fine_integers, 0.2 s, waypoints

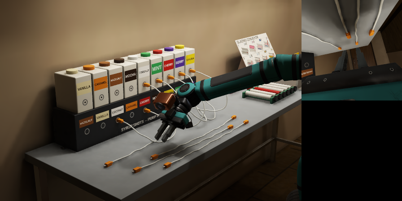R 572 240 77, 16 79 -59, -98 19 0, 25. Camera -175 1550 700, 49 -82 -30, -86 -51 -2
57200,24026,7713,-14673,17810,7450,2483

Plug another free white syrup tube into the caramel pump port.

57388,24553,6461,-14632,17843,7429,2483
